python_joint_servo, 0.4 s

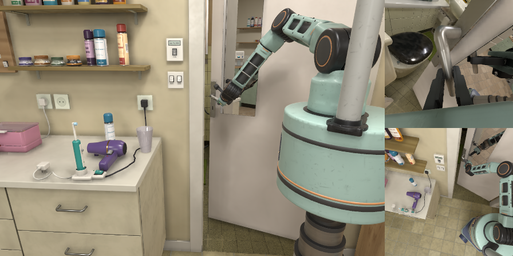R joints 52 72 31 90 18 -46 93, 686 -411 132, 68 -57 -47, -17 -74 65, 15. Torso joints 208. Camera -81 841 456, 58 -75 -31, -79 -61 0
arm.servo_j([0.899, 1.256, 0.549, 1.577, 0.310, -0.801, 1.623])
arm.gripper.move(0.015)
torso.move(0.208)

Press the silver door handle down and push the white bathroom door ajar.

arm.servo_j([0.774, 1.154, 0.409, 1.531, 0.683, -0.669, 1.332])
arm.gripper.move(0.001)
